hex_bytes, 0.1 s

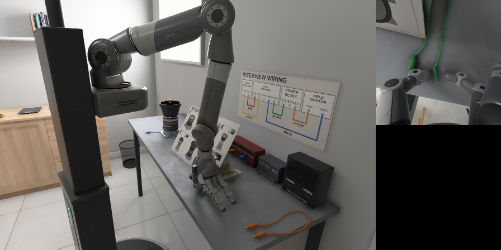R 74 570 757, 2 100 -3, 66 -3 -75, 23, tips 0 -24 158, 30 125 157, 0 22 160, -30 124 158. Base. Camera 579, 0 33 94, 100 -1 0

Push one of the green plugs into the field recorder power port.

805829804800800800D90800800800800800800800800800800800800800800800
